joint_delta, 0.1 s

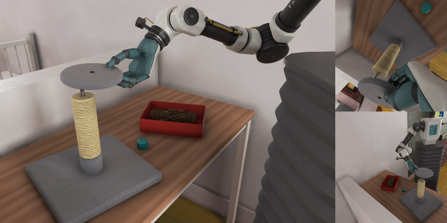R joints -1 40 118 59 -59 157, 511 -274 320, 78 62 1, 5 -5 -100, 12, tips 15 35 124, 21 61 125, 4 61 125, -12 62 121, -28 58 110. Torso joints 437. Base. Camera 455 419 536, -12 -89 -44, -99 12 1

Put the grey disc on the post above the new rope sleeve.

R555465457468452541488t501517494i500489496m501495499r500500500l501499499 B500500500
